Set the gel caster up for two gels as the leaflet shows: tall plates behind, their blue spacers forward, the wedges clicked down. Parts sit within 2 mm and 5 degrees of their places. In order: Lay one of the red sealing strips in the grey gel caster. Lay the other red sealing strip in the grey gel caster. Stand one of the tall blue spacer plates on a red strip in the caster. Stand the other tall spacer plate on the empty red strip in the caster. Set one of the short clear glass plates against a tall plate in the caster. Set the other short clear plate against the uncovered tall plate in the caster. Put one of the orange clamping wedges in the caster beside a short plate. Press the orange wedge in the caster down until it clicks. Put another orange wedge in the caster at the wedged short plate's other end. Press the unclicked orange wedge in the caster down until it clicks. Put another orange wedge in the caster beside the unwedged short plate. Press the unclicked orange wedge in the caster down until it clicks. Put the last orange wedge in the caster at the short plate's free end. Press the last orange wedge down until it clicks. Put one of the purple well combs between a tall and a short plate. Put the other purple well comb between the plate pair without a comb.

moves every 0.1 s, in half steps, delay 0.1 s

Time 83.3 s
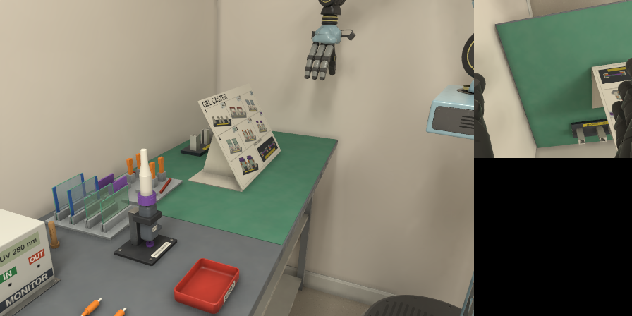C520 R589541605500600499443500418152t500408676i530590678m500590678r470590678e654401540

hold
Ri500503499r500503499
Ri500513494r500513494
Ri500520490r500520490
Ri500528482r500528482
Ri500522485r500522485
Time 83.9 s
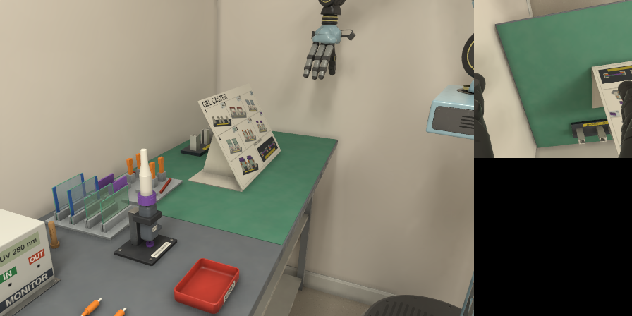C520 R589541605500600499443500418152t500408676i530609669m500590678r470609669e654401540

Ri500515489r500515489
Ri500507494r500507494
hold
hold
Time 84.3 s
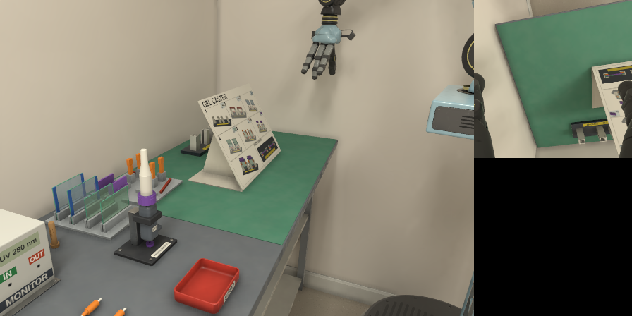C520 R589541605500600500443500418152t500407676i530622659m500590678r470622659e654401540

R499500494500510500500t500504500m500497500
R495500485500524500500t500507500m500493500
R490500469500544500500t500510500m500490500
R486500453500566500500t500511500m500490500
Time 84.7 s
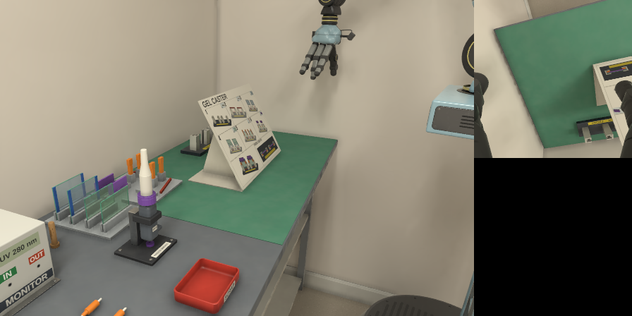C520 R588541603500600500431500428145t500414676i530621661m500583679r470621661e653400538

R484500443500580500500t500510499m500490499
R483498442500584500500t500508499m500490499
R484498443500584500500t500506499m500489499
R485500445500584500500t500506500m500489500
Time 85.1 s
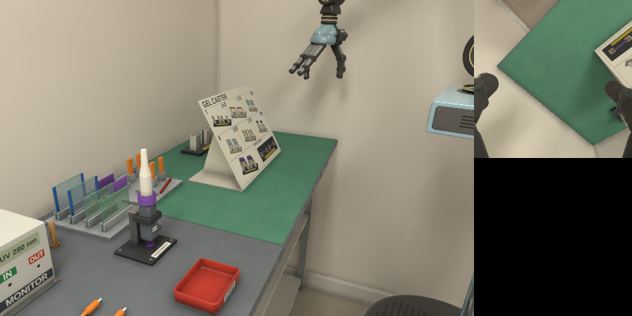C520 R585541591500600500403500477122t500425676i530621661m500570678r470621661e650398529

R484500443498582501500t500507500m500489500
R484500443498580501500t500508500m500494500
R485500445500580500500t500508500m500494500
R483500446500580500500t500509500m500496500
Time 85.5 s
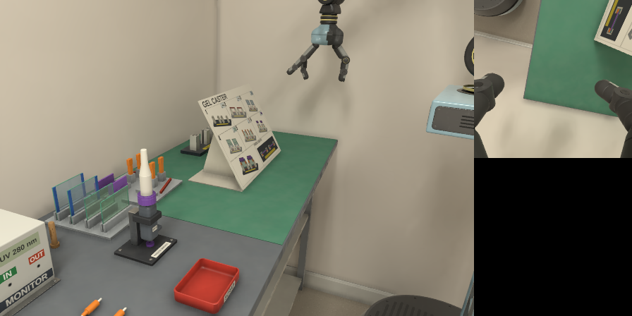C520 R583541581500600500404500527106t500431676i530621661m500560678r470621661e648396524

R485500445498580501500t500509500
R486500447498580501500t500504500i500503497m500488500r500503497
R486498447500580500500t500497500i500504496m500499500r500504496
R483500446499578498500t500499500
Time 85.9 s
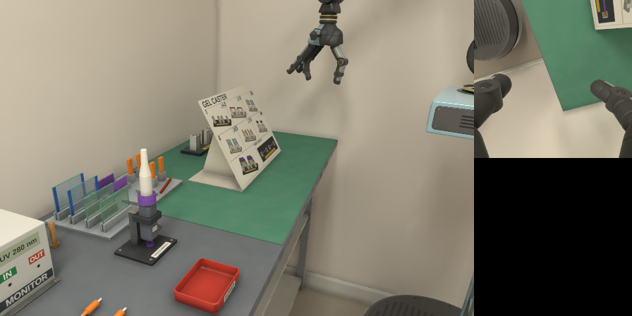C520 R579541569500600500438500579090t500438676i530620661m500552678r470620661e647394515

R484500448500578500500t500503500
R485500450498576501500
R486500449498576501500t500504500
R484500448498578501500
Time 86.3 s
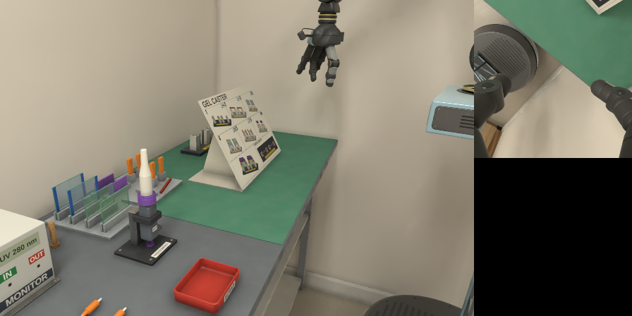C520 R576541559500600500487500599093t500440676i530620661m500556678r470620661e646393510

R484500448500578500500
R486500447500578500500
R486500447500576500500
R484500448498578501500
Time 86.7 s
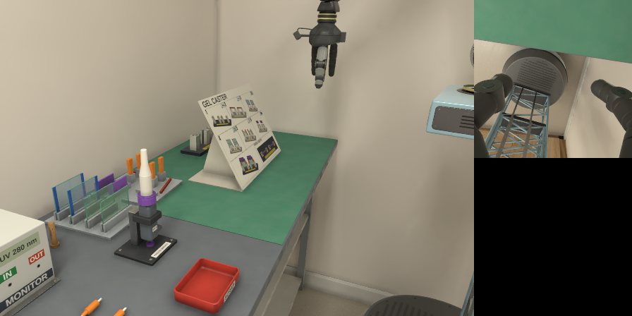C520 R573541548500600500541500591092t500441676i530620661m500556678r470620661e646393505

R484498448498576501500
R486498449500576500500
R486500449500574500500
R485502450500576500500
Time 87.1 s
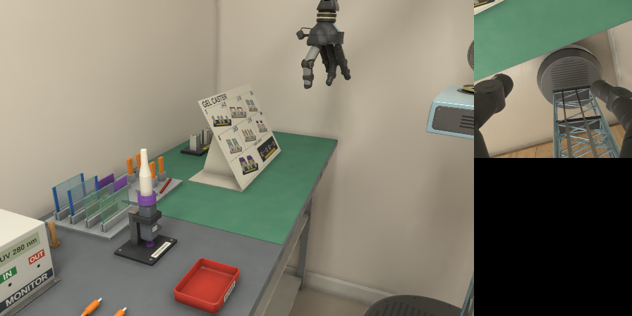C520 R570541538500600500582500558092t500441676i530620661m500556678r470620661e646392501

R485500450498574501500
R486500458498564501500
R491500469498548501500
R494500483500526500500
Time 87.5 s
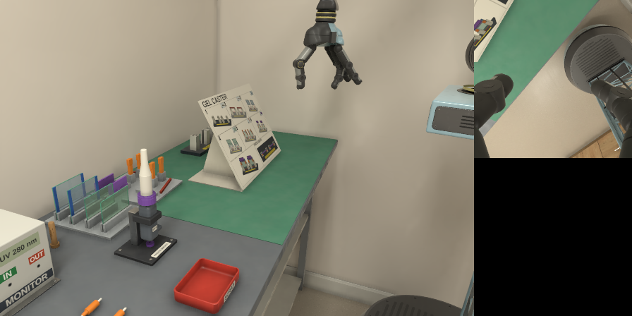C520 R568541529500600500599500517092t500441676i530620661m500556678r470620661e646392498

R499500494500510500500
hold
R500500500
hold
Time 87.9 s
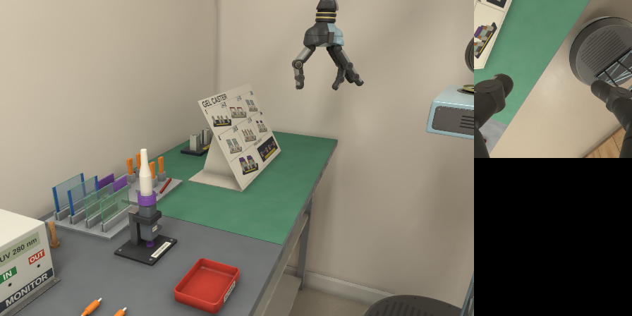C520 R567541528500600500599500512092t500441676i530620661m500556678r470620661e646392497

B500500501
B500500506
B500500513
B500500523
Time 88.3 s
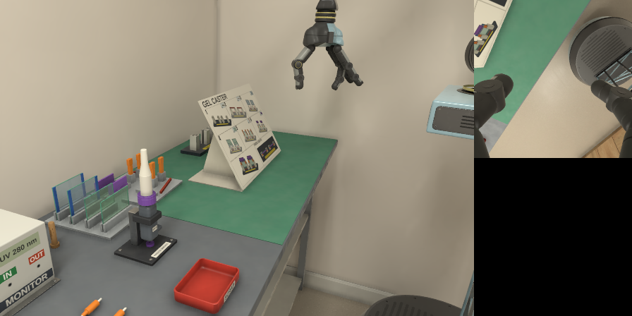C520 R567541527500600500599500514092t500441676i530620661m500556678r470620661e645392497

B500500531
B500500539
B500500546
R499500498 B500500553
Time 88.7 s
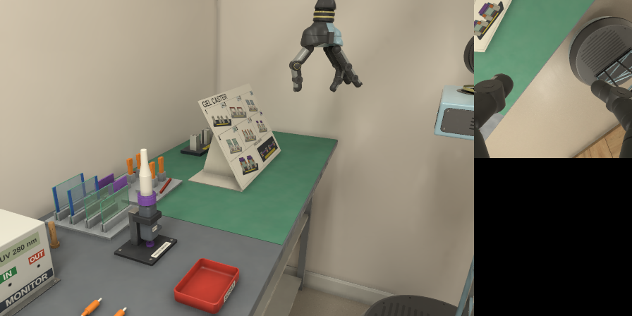C520 R562541514500600500597500524092t500441676i530620661m500556678r470620661e644392492

B500500560
B500500566
B500500571
B500500575
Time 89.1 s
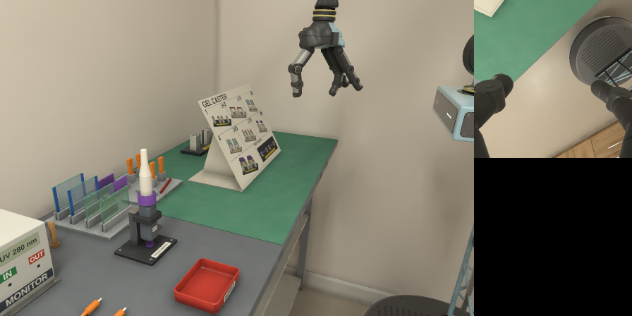C520 R558541491500600500591500541092t500441676i530620661m500556678r470620661e643392484

B500500579
B500500582
R502500498 B500500584
B500500585
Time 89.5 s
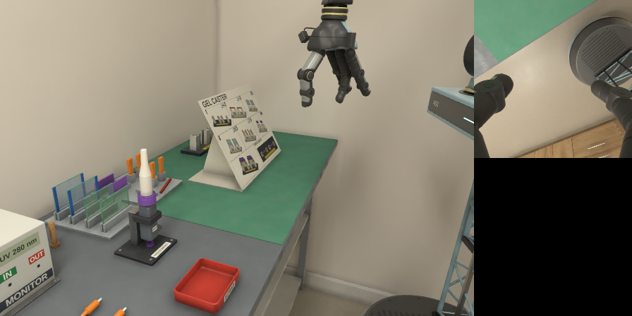C520 R560541461500600500580500560092t500441676i530620661m500556678r470620661e643392474

B500500586
B500500585
B500500583
B500500580
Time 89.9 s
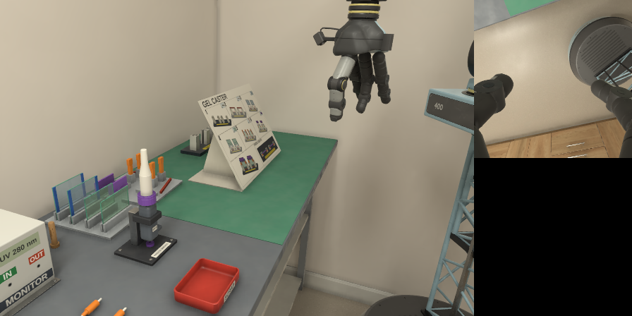C520 R567541435500600500566500575092t500441676i530620661m500556678r470620661e645392466

B500500577
R499498502 B500500573
B500500569
B500500563
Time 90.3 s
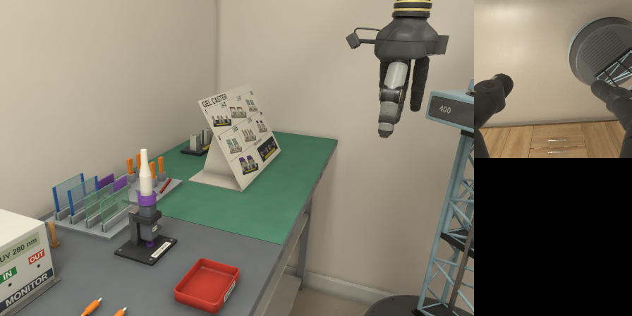C520 R580541407500600500546500589092t500441676i530620661m500556678r470620661e650392455

B500500557
B500500550
R499500502 B500500543
B500500535
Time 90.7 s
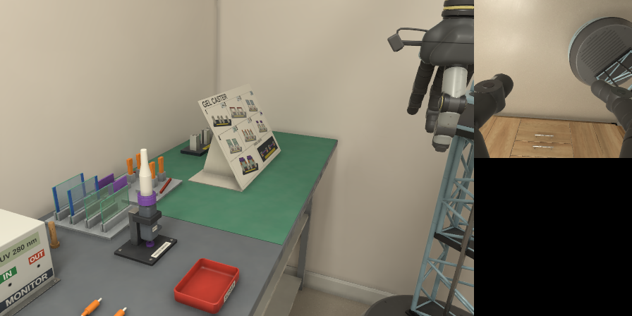C520 R591541394500600500534500594092t500441676i530620661m500556678r470620661e654392451

B500500526
R499500502 B500500518
R497500503 B500500509
B504500503
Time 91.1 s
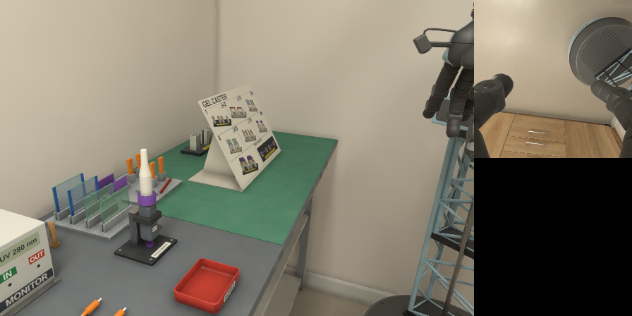C520 R597541388500600500528500596092t500441676i530620661m500556678r470620661e656392448

B514500500
B527500500
B541500500
R497502497 B552500500
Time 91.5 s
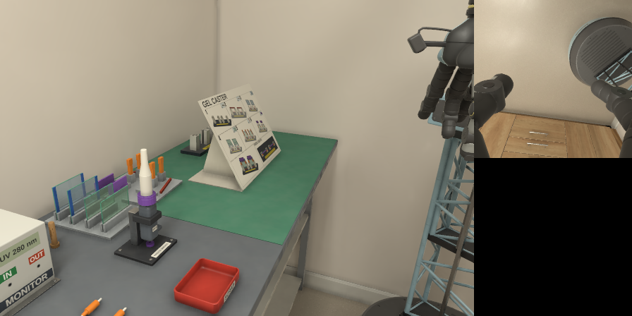C520 R589541383500600500527500596092t500441676i530620661m500556678r470620661e648392443

B561500500
B566500500
B568500500
B567500500
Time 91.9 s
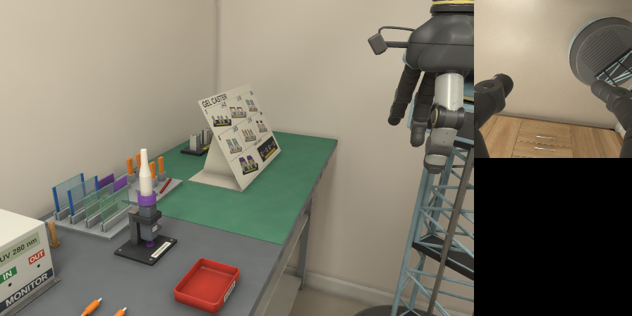C520 R567541369500600500527500596092t500441676i530620661m500556678r470620661e627392429

B561500500
B553500500
B542500500
B529500500
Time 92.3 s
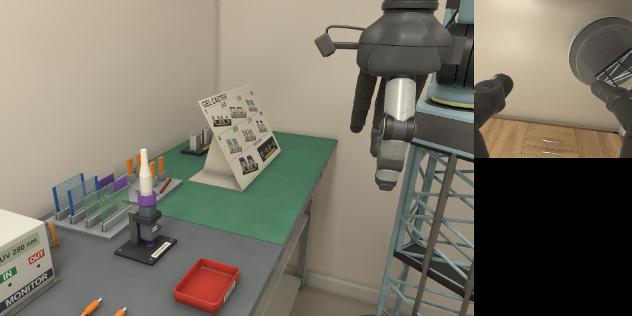C520 R550541358500600500527500596092t500441676i530620661m500556678r470620661e612392420

B514500500
B504500496
B500500489
B499500478
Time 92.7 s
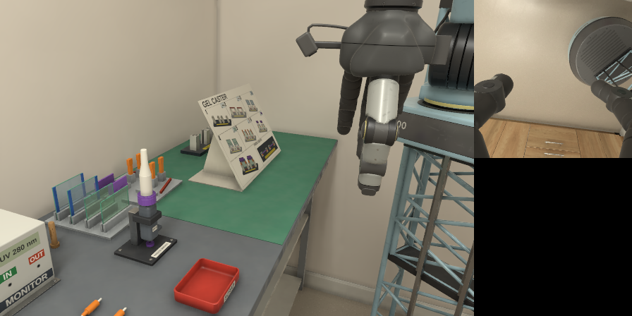C520 R545541356500600500528500596092t500441676i530620661m500556678r470620661e605392416

B500500467
R499500502 B500500457
B500500449
B499500441
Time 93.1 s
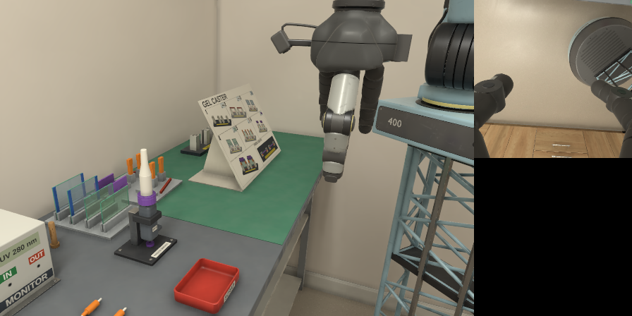C520 R535541367500600500539500592092t500441676i530620661m500556678r470620661e601392420

R499500502 B500500434
B500500428
R499500502 B500500424
R499500502 B500500420
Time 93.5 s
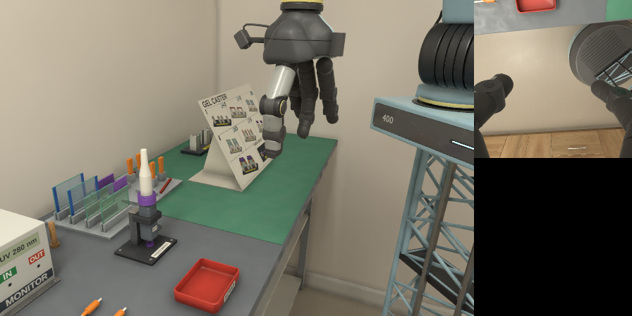C520 R521541389500600500556500583092t500441676i530620661m500556678r470620661e596392427

B500500418
B500500417
B500500418
B500500420
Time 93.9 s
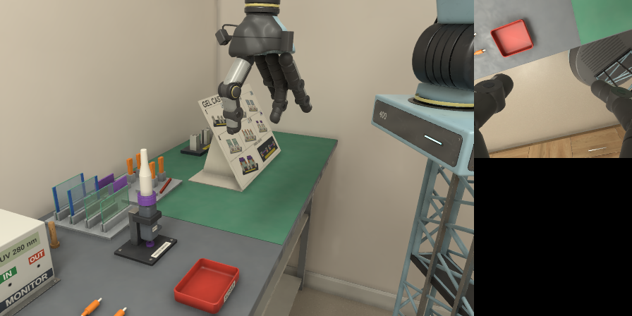C520 R512541413500600500571500570092t500441676i530620661m500556678r470620661e593392435

B500500423
B500500428
B500500433
B500500440
